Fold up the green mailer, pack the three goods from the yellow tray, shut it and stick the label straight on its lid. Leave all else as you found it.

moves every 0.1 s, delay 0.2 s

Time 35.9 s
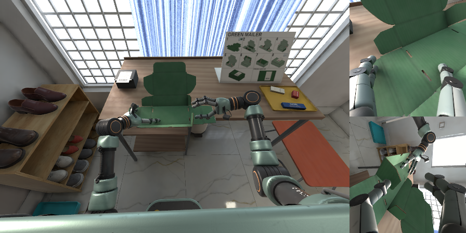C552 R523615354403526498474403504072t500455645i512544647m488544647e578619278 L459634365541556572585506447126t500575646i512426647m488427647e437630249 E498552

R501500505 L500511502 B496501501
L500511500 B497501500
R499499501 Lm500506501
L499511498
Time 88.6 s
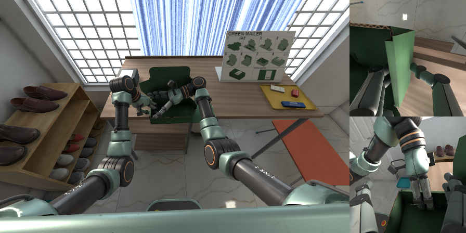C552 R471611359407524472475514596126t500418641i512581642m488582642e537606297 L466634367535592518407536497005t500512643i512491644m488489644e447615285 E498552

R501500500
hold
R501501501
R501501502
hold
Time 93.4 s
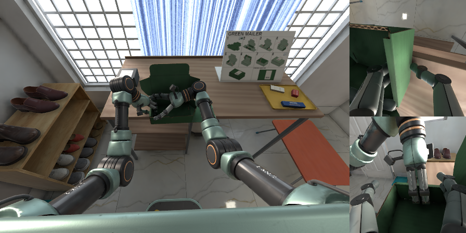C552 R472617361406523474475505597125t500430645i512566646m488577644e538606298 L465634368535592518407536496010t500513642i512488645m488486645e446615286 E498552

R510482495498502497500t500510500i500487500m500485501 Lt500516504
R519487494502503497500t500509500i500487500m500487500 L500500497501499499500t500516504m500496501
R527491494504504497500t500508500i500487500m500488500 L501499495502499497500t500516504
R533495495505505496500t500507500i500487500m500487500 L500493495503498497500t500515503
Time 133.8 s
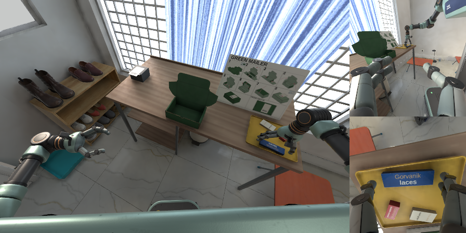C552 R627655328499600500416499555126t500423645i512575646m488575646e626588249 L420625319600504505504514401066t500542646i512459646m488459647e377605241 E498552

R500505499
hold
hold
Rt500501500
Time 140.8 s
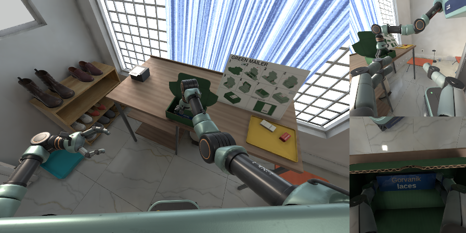C552 R514658378499600500410500544121t500428645i512567647m488567646e532600300 L420625319600503505504514401066t500542646i512459646m488459647e378605240 E498552

hold
Rt500501500
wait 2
R501495499
R501490499
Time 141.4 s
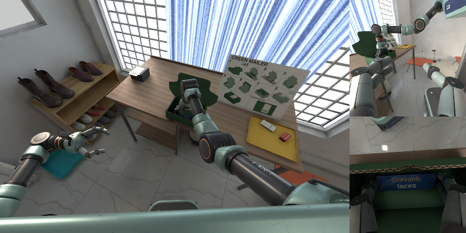C552 R514658378499600500410500543126t500428645i512571647m488571646e532600300 L420625319600503505504514401066t500542646i512459646m488459647e378605240 E498552

R501480498
R502470498
R505463497501501500500
R510460495503503500500
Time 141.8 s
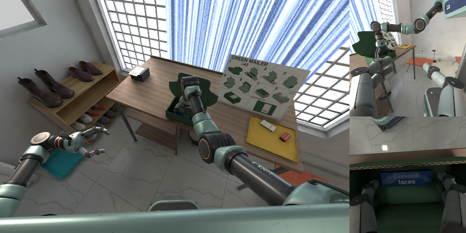C552 R514652378499600500410499543126t500428645i512571647m488571646e532600300 L420625319600503505504514401066t500542646i512459646m488459647e378605240 E498552

R521466489506508502500
R531474483509512504500
R541481478510518506500
R548485476511523507500
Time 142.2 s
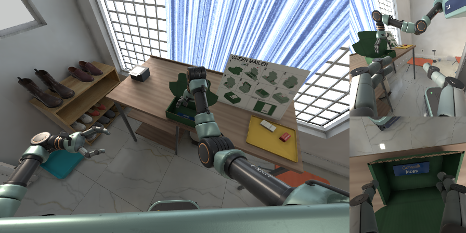C552 R520637375498600507414494550126t500428645i512571647m488571646e532603297 L420625319600503505504514401066t500542646i512459646m488459647e378605240 E498552

R553489475511527509500
R556492474510532511500
R556495475508536513500
R555499477504539515500
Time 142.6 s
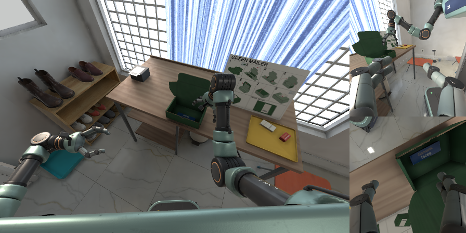C552 R540631365492596525438475575126t500428645i512571647m488571646e543617285 L420625319600503505504514401066t500542646i512459646m488459647e378605240 E498552

R551502481501539516500
R548504486498539516500
R546505489496540516500
R545506492495541516500
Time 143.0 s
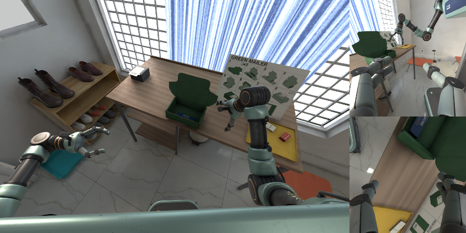C552 R562631357490593536494463593126t500428645i512571647m488571646e574622272 L420625319600503505504514401066t500542646i512459646m488459647e378605241 E498552

R543506494493540515500
R543507497492540514500
R543507499492541512500
R542507501491541511500
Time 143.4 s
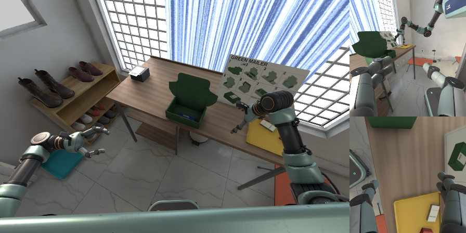C552 R581634354490593534555476580126t500428645i512571647m488571646e601613263 L420625319600503505504514401066t500542646i512459646m488459647e378605241 E498552

R542506503490541511500
R542505505490540509500
R542505506490540507500
R541505507490540506500
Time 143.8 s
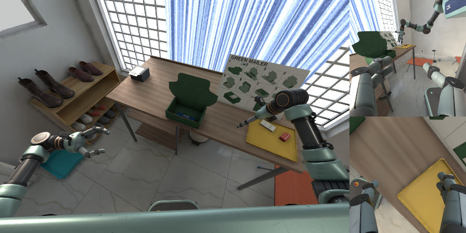C552 R600637355492596526593498535126t500428645i512571647m488571646e611604263 L420625319600503505504514401066t500542646i512459646m488459647e378605241 E498552

R542505508490541505500
R543504509490541503500
R542504510490539502500
R541503511491538500500
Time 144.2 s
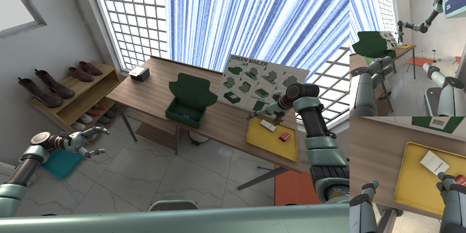C552 R618640358496599514597508476126t500428645i512571647m488571646e611601271 L420625319600504505504514401066t500542646i512459646m488459647e377605241 E498552

R535502510492533499500
R525501507494524498500
R516500504496515498500
R507499501499507499500
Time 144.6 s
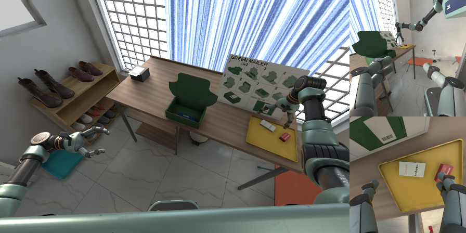C552 R634642362498600502571503430126t500428645i512571647m488571646e606594285 L420625319600504505504514401066t500542646i512459646m488459647e377605240 E498552

hold
R500499499
hold
R500501499t500507500i500494500m500493500
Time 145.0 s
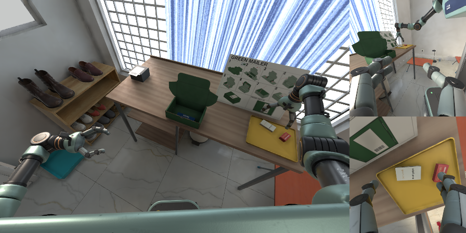C552 R637642362499600500564501423126t500428645i512571647m488571646e605591290 L420625319600504505504514401066t500542646i512459646m488459647e377605240 E498552

R499503498t500512500i500488500m500487500
R499507496t500511500i500489500m500488500
R498512495499500499500t500507500i500496500m500495500
R498516494t500502500i500501500
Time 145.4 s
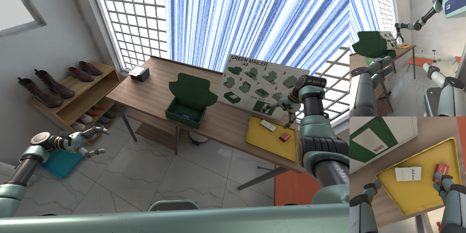C552 R637643362500600500565501424107t500437646i512561647m488561647e605591290 L420625319600504505504514401066t500542646i512459646m488459647e377605240 E498552

R498518495t500497500i500498500m500497500
R499517496t500496500i500499500m500498500
R500516497t500499500i500500499m500499500
R500513498t500506500i500497500m500497500
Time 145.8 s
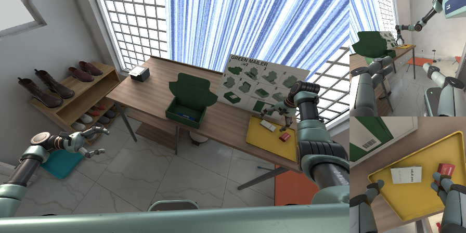C552 R636650360500600499565499424102t500439646i512559647m488557647e604594288 L420625319600504505504514401066t500542646i512459646m488459647e377605240 E498552

R500511499t500502500i500501500m500499500
R500509499t500505500i500497500m500497500
R500507499t500499500i500499500m500501500
R499506499t500503500i500496500m500498500
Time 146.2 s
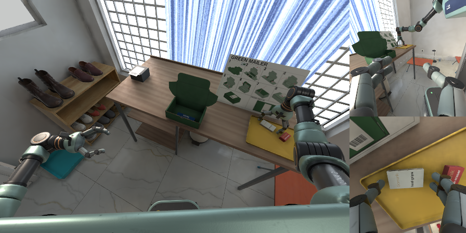C552 R636656360500600499565499424098t500442646i512558647m488555647e603595288 L420625319600504505504514401066t500542646i512459646m488459647e377605240 E498552

R499504499t500500499i500499500m500502500
R500504499
Ri500501500
Rt500499500m500502500
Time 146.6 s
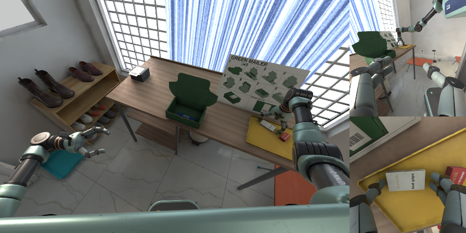C552 R636658361501600500565499424096t500443645i512556647m488555646e603596289 L420625319600503505504514401066t500542646i512459646m488459647e378605241 E498552

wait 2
Rt500507500i500493500m500493500
Rt500512500i500488500m500487500
Ri500487500
Rt500510501i500488501m500494501
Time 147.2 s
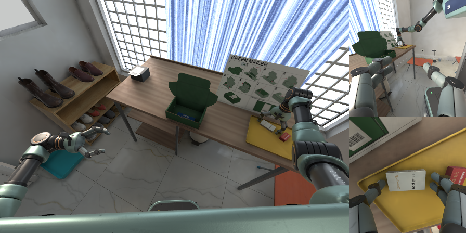C552 R636658361501600499565499424093t500445645i512555646m488554646e603595289 L420625319600503505504514401066t500542646i512459646m488459647e378605241 E498552

Ri500494501m500494501
Rt500506500i500495500
Rt500497500i500497500m500497500
Rt500501500i500495500m500495500
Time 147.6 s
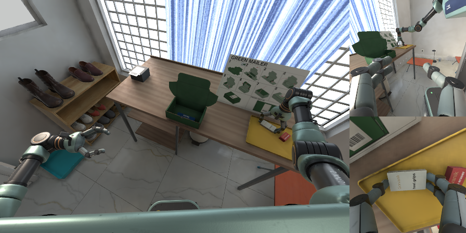C552 R637658361501600499565499424077t500452646i512546647m488546647e603595289 L420625319600503505504514401066t500542646i512459646m488459647e378605241 E498552

Rt500504501i500493500m500493500
hold
Rt500509500i500491500m500491500
Ri500491500m500491500
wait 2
R500500499
R499494498
R498483498501498501500
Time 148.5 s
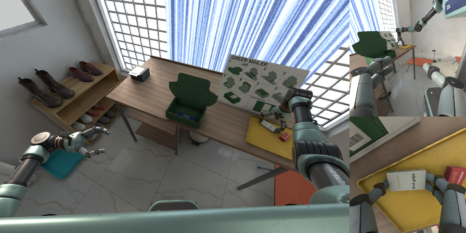C552 R637658361501600499565499424074t500453646i512543647m488544647e603595289 L420625319600503505504514401066t500542646i512459646m488459647e378605241 E498552

R495473497502494501500
R487471494505485501500
R478476492508476501500
R470481490510468500500
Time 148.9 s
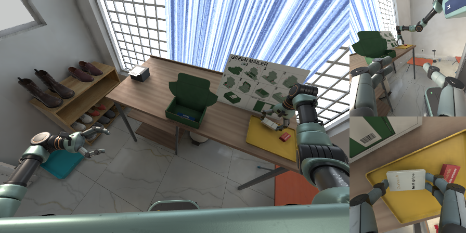C552 R634650360500600502570501428073t500452646i512542647m488543647e604596286 L420625319600504505504514401066t500542646i512459646m488459647e377605240 E498552

R465485490511464500500
R462487490512462499500
R460487492513460497500
R459487493513460495500
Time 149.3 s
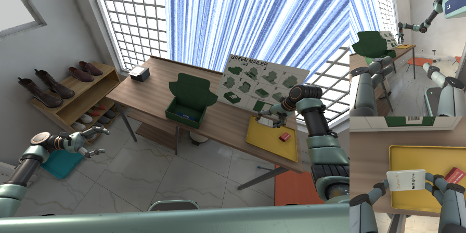C552 R621643357497599516595508469073t500452646i512542647m488543647e611600272 L420625319600504505504514401066t500542646i512459646m488459647e377605241 E498552

R458488495512460493500
R456488496512461492500
R455489498511461490500
R454489501511461489500
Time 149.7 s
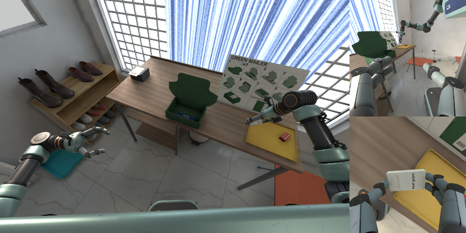C552 R603638355492595530596499528073t500452646i512542647m488543647e616600261 L420625319600504505504514401066t500542646i512459646m488459647e377605241 E498552

R452490503510461487500
R450491505509461486500
R450492508508461485500
R448493511507461484500
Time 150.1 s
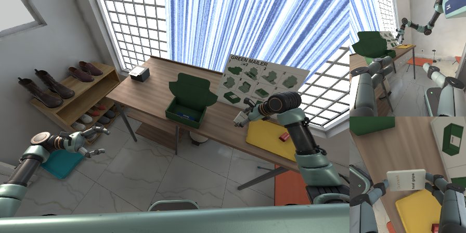C552 R583633356489591539563476574073t500452646i512542647m488543647e608608260 L420625319600504505504514401066t500542646i512459646m488459647e377605241 E498552

R448495514505462483500
R446496517502460482500
R448498520499461483500
R449501524497461484500
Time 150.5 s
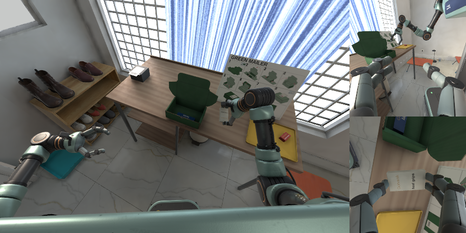C552 R561631362488591540506460592073t500452646i512542647m488543647e581621270 L420625319600504505504514401066t500542646i512459646m488459647e378605241 E498552

R451503526495462484500
R454505527492464485500
R458507528489466487500
R468507525489472491500
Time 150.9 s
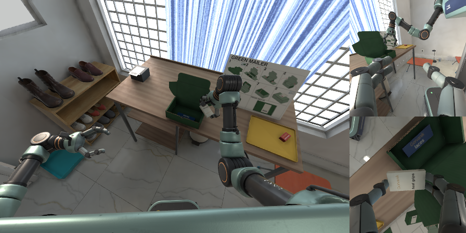C552 R539632372490596527447472580073t500452646i512542647m488543647e550618285 L420625319600503505504514401066t500542646i512459646m488459647e378605241 E498552

R476507521490478494500
R480507519491481495500
R483505516492484496500
R488504511494488497500
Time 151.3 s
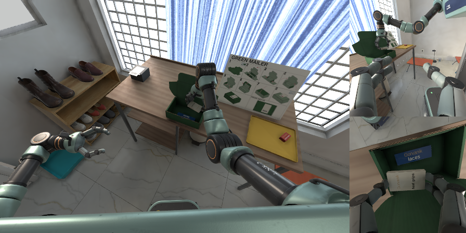C552 R526636382496600508417492556073t500452646i512542647m488543647e538602300 L420625319600503505504514401066t500542646i512459646m488459647e378605240 E498552

R494503505497494498500
R499501500499498500500
hold
hold
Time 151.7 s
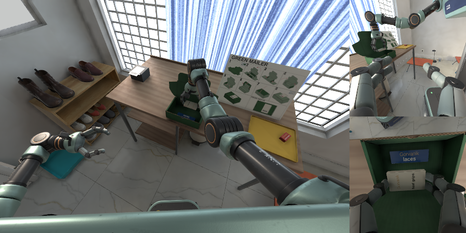C552 R521637386500600500410500544073t500452646i512542647m488543647e536590309 L420625319600503505504514401066t500542646i512459646m488459647e378605240 E498552

hold
hold
R501503500
R502509501
R503518501
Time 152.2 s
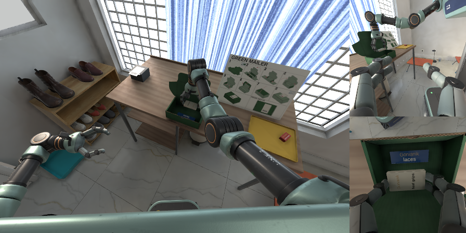C552 R521637386499600500410500543073t500452646i512542647m488543647e537590309 L420625319600503505504514401066t500542646i512459646m488459647e378605240 E498552

R503525500
R502530500
R501530499
R501525499
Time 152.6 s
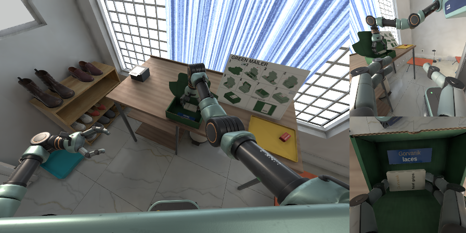C552 R522645387499600500410500543073t500452646i512542647m488543647e537590309 L420625319600503505504514401066t500542646i512459646m488459647e378605240 E498552

R501519499
R501511499
R501505498
R501501498
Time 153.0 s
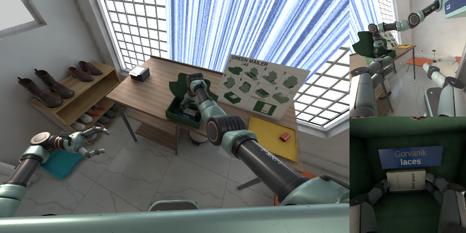C552 R522656387499600499410500543073t500452646i512542647m488543647e538588310 L420625319600503505504514401066t500542646i512459646m488459647e378605240 E498552

R501500498
hold
hold
Rt500505500i500496500m500496500
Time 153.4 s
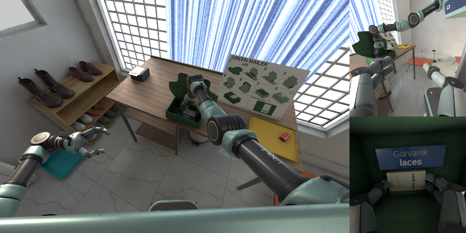C552 R522658388499600500410499543073t500452646i512542647m488543647e538588310 L420625319600503505504514401066t500542646i512459646m488459647e378605240 E498552

R501500498500500499500t500499500i500499500m500500501
Rt500499500i500502500m500502500
Rt500498500i500503500m500503500
Rt500497500i500504500m500504500
Rt500495500i500508500m500507500
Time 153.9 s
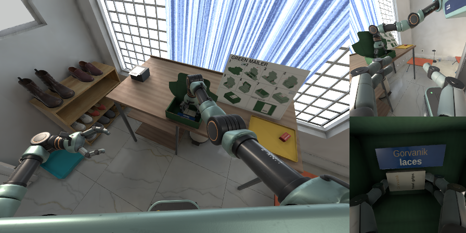C552 R522658388500600500410500543076t500450646i512544647m488544647e538588310 L420625319600503505504514401066t500542646i512459646m488459647e378605240 E498552

Rt500497500i500508500m500508500
Rt500500499i500508500m500508500
Rt500501500
Rt500501500m500504499
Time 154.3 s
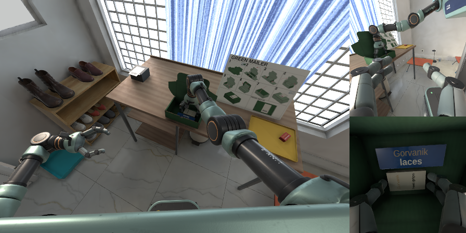C552 R522658388500600500410500543086t500446646i512550647m488550647e538588310 L420625319600503505504514401066t500542646i512459646m488459647e378605240 E498552

hold
hold
R501498498m500498500
R501494498i500500499
R501486498
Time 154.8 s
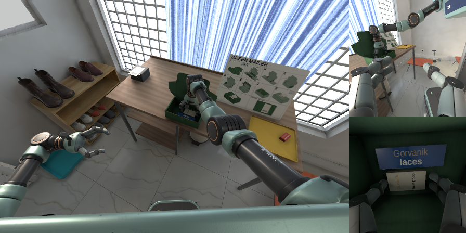C552 R522658388500600500410500543089t500448645i512553647m488554646e538588310 L420625319600503505504514401066t500542646i512459646m488459647e378605240 E498552

R501475499i500498500m500498500
R502467498501500500500
R505462496502500500500
R511466492503500500500i500499500
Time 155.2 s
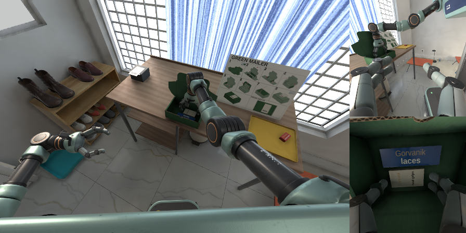C552 R522652387500600500410500543088t500448645i512553646m488552646e538590309 L420625319600503505504514401066t500542646i512459646m488459647e378605240 E498552

R519474487506501500500
R526482484508501499500
R534486480510502499500
R541490476511502499500
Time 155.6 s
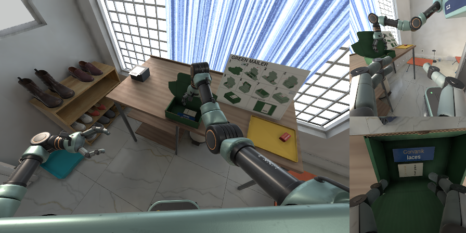C552 R526639385500600506410497544087t500448645i512551646m488551646e538597304 L420625319600503505504514401066t500542646i512459646m488459647e378605240 E498552

R546494474511503499500
R554496473512504500500
R559498473511504500500
R561500474509505501500
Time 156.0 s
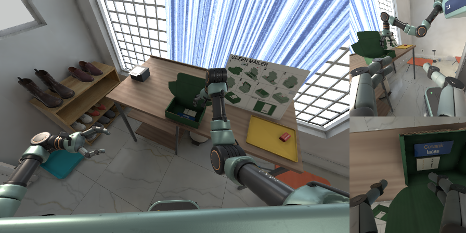C552 R542634376502598522411491546087t500448645i512551646m488551646e545612292 L420625319600503505504514401066t500542646i512459646m488459647e378605240 E498552

R561502476507506501500
R562504477504506502500
R561504479502506503500
R563505480500507503500
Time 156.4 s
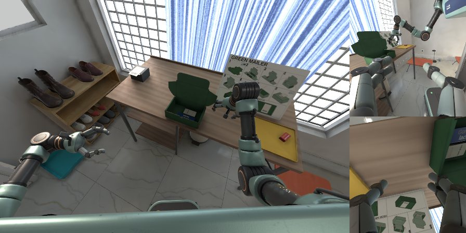C552 R568634365503594535415484550087t500448645i512551646m488551646e571621277 L420625319600503505504514401066t500542646i512459646m488459647e378605241 E498552

R562506481498507503500
R563506481496508503500
R562505482495509503500
R562505483493509503500
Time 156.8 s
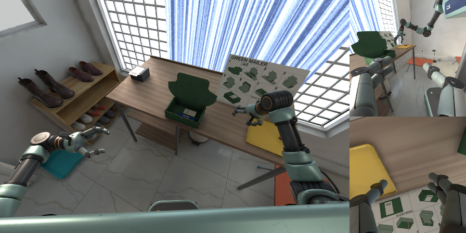C552 R593637357503594535421480558087t500448645i512551646m488551646e604610263 L420625319600503505504514401066t500542646i512459646m488459647e377605241 E498552

R563505483491509503500
R563504484489510503500
R562504484488510503500
R560503485487510503500
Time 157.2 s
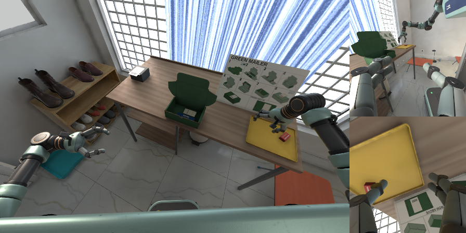C552 R620640349502597525431483570087t500448645i512551646m488551646e623592255 L420625319600503505504514401066t500542646i512459646m488459647e377605241 E498552

R553502486487509502500
R538501489489507501500
R523500493493505500500
R510499496496502499500
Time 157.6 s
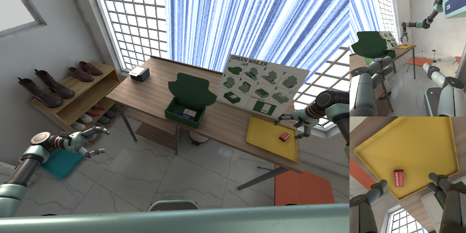C552 R645641343500600507443494582087t500448645i512551646m488551646e623588262 L420625319600504505504514401066t500542646i512459646m488459647e377605241 E498552

hold
hold
hold
hold
